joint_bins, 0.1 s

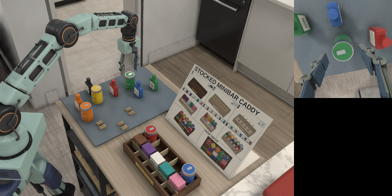R joints -58 57 -9 51 8 73 100, 424 535 1009, 0 0 -100, -77 -64 0, 69. Torso joints 418. Base. Camera 541 -671 1909, -1 74 -67, 100 4 2

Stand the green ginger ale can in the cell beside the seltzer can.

128 130 128 129 128 125 128 128 128 128 128 128
